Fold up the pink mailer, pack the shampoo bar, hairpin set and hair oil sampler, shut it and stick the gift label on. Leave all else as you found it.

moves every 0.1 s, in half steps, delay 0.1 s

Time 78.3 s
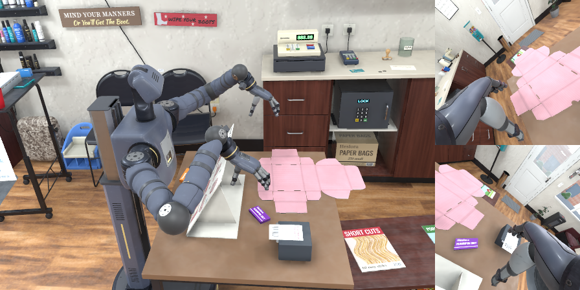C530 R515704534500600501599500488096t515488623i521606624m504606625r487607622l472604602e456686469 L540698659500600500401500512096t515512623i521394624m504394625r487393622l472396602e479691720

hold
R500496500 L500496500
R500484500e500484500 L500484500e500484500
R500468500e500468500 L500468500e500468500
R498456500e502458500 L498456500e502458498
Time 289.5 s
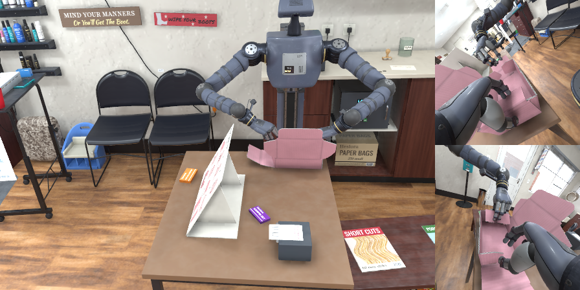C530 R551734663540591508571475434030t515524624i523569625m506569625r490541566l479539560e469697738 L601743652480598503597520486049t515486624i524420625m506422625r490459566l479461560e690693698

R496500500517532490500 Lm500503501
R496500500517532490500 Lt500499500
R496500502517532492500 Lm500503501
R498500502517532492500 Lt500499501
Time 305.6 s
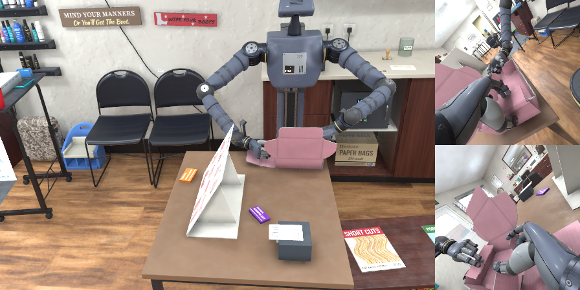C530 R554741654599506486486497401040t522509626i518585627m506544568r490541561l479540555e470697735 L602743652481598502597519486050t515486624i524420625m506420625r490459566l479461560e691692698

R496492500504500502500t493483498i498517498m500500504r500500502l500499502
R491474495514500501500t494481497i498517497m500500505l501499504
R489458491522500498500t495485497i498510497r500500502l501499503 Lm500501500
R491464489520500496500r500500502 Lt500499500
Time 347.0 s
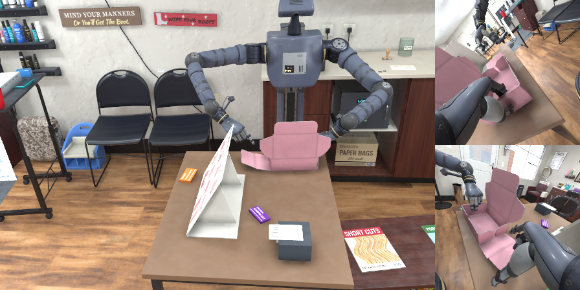C530 R518731661544589509552483416072t515487623i515605624m506543574r490540566l479539560e459658741 L599750650481598500598519492005t515460623i523440624m506440623r490456556l478458551e688696698

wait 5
L496522502506496499500t502482493i499505498m499503499e496502498
L490512501506494499500
L492504501506496499500m500504499
L496494500i499507497m500504498
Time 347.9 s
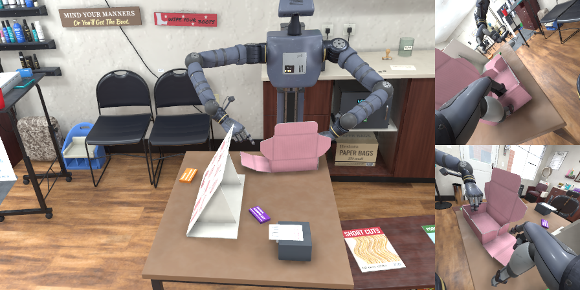C530 R518732661544589510552483416072t515487623i515605624m506543574r490540566l479539560e459658741 L598749650482598501598518494005t516459623i523438625m506440623r490457556l478458551e688695698

L500488500
L500488500i499510497m500506498
L500492502t501484494
hold
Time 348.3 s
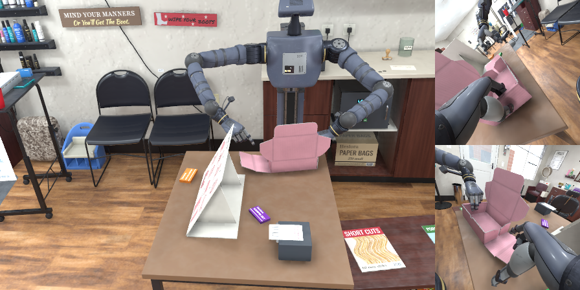C530 R518731661544589510552483416072t515487623i515605624m506543574r490540566l479539560e459658741 L597747651482598502598518495005t516458623i523438625m506439624r490457556l478458551e688694697

hold
hold
hold
hold
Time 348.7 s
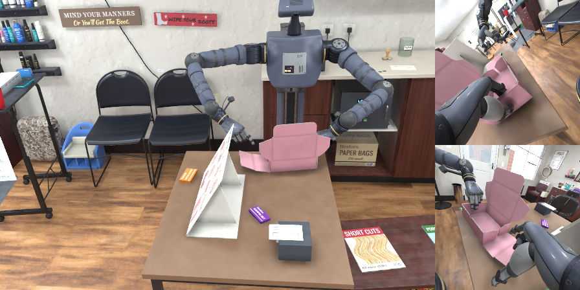C530 R518732660544589510552483416072t515487623i515605624m506543574r490540566l479539560e459658741 L598747651482598502598518495005t516458623i523438625m506439624r490457556l478458551e688694698

Lt500484493m499507496
L502500502
hold
hold
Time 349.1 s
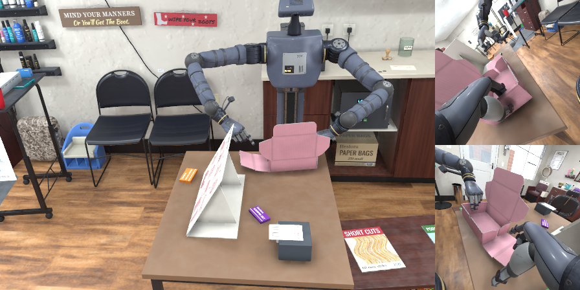C530 R518732660544589510552483416072t515487623i515605624m506543574r490540566l479539560e459658741 L598747651482598502598518495005t516458623i523438625m506439624r490457556l478458551e688694698

hold
L508500501500504500500
L518500500500508500500
L528500499500512500500
L532500501500514500500
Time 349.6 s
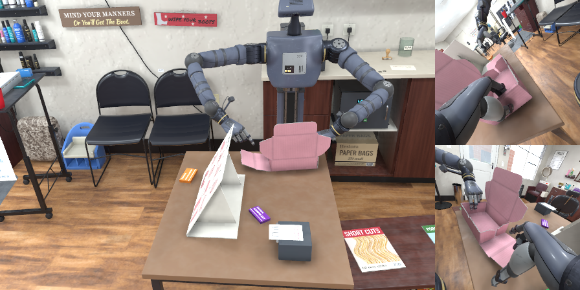C530 R518732660545589510552483416072t515487623i515605624m506543574r490540566l479539560e459658741 L600747651482598503598518491005t516458623i523438625m506439624r490457556l478458551e689694698

L532500501500516502500
L530500501500514502500
L518500500500508500500
hold
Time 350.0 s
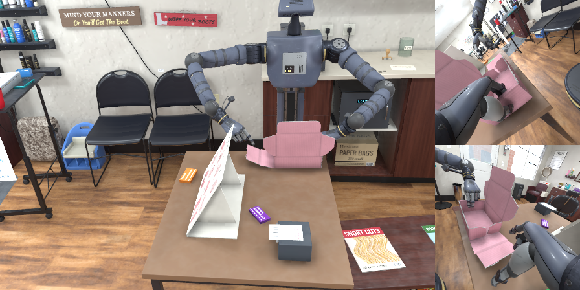C530 R518732660544589510552483416072t515487623i515605624m506543574r490540566l479539560e459658741 L607747651482598505596519481005t515458623i523438625m506439624r490457556l478458551e690694699

hold
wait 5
Lt501485494m500508497
hold
hold
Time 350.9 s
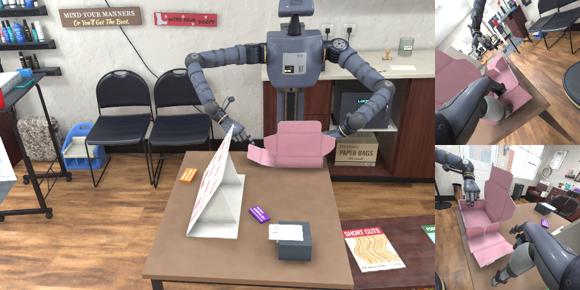C530 R518732660544589510552483416072t515487623i515605624m506543574r490540566l479539560e459658741 L607747651482598505596519480005t516458623i523438625m506439624r490457556l478458551e690694699

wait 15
Lm499509496
hold
L500500502
L500510502
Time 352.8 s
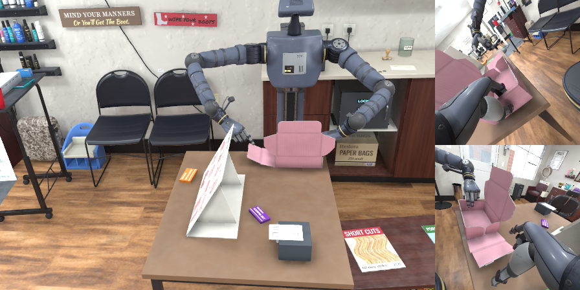C530 R518732660544589510552483416072t515487623i515605624m506543574r490540566l479539560e459658741 L607747651482598505596519480005t515458623i523438625m506439624r490457556l478458551e690694699

L502518500
L500514500
hold
hold
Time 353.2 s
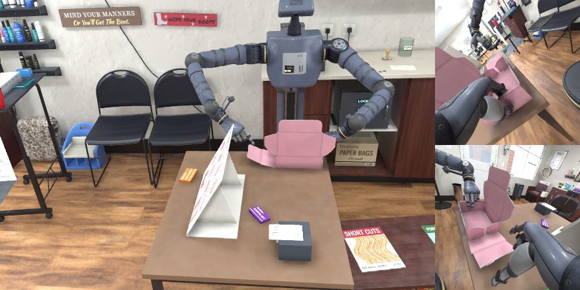C530 R518731661544589510552483416072t515487623i515605624m506543574r490540566l479539560e459658741 L607749651481598504596519480005t515459624i523439625m505439624r490457556l478458551e690695699

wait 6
L502506500t500489496i499507498m500506497
Lt500497499i500502499m500502499
Lt500501500i500499500m500499500
Lt500502500i500498500m500498500
Lt500503500i500497500m500497500
Lt500505500i500495500m500496500
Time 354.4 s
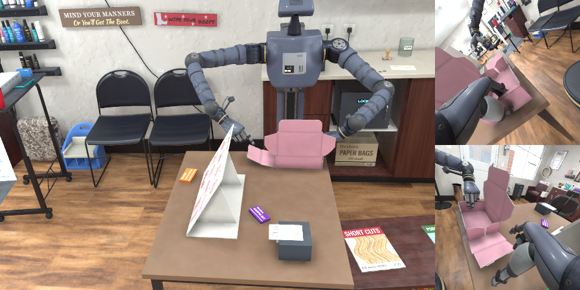C530 R518732661544589510552483416072t515487623i515605624m506543574r490540566l479539560e459658741 L607749651481598504596519480009t515461624i523437625m506437624r490457556l478458551e690695699

Lt500518500i500487500m500487501r500500504l500501501
Lt500525500i500480500m500479501r500501506l501502505
Lt500526500i500479500m500477501r500504508l500502504
Lt500517500i500488500m501487500r500502509l501502506
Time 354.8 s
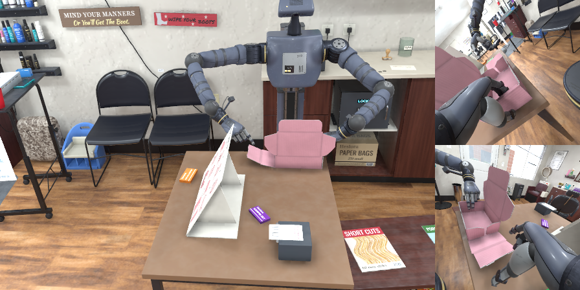C530 R518732661544589510552483416072t515487623i515605624m506543574r490540566l479539560e459658741 L607749651481598504596519480046t515481624i523420625m506420625r490458560l478460554e690695699

Lt500509500i500496500m501496500r500500508
Lr500500508l501500504
Lm500501500r500500507l500500502
hold
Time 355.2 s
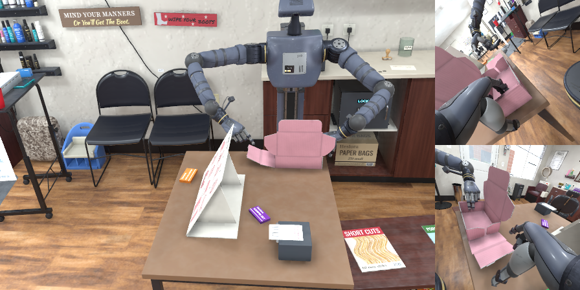C530 R518731661544589510552483416072t515487623i515605624m506543574r490540566l479539560e459658741 L607749651481598504596519480066t515494624i523412625m507412625r490461567l479461559e690695699

L496506502
L483496508504494498500r500499504
L473484511504490498500e504486496
L480476506502492498500
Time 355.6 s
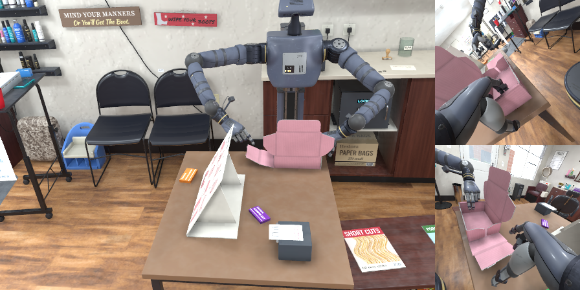C530 R518732660544589510552483416072t515487623i515605624m506543574r490540566l479539560e459658741 L605748652481598504597519484066t515494624i523412625m506413625r490460572l478461559e690694699

L492474501r500500496
L496474502r500500495
L494466501500498500500r500500495
L480452500499492494500
